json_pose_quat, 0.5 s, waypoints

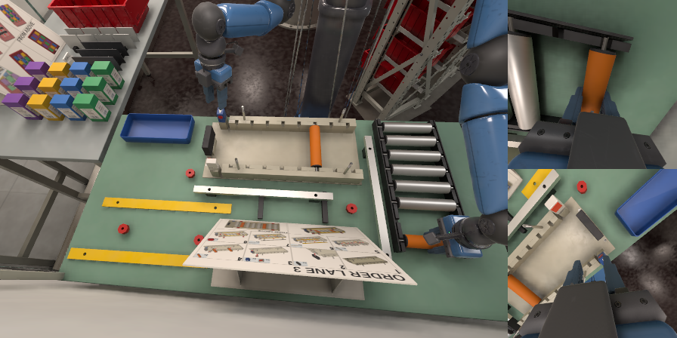R 366 -320 186, 19 -7 -98, -34 -94 0, 40. L 589 376 25, 0 0 -100, 98 20 0, 35. Base. Camera 805 -41 730, -40 -17 -90, -27 96 -6
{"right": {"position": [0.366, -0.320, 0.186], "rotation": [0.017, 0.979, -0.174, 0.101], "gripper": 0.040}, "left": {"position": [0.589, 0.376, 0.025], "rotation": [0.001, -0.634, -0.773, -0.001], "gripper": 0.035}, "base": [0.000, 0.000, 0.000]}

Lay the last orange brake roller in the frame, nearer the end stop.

{"right": {"position": [0.365, -0.320, 0.186]}, "left": {"position": [0.579, 0.358, 0.079], "rotation": [0.001, -0.662, -0.750, -0.001], "gripper": 0.025}}
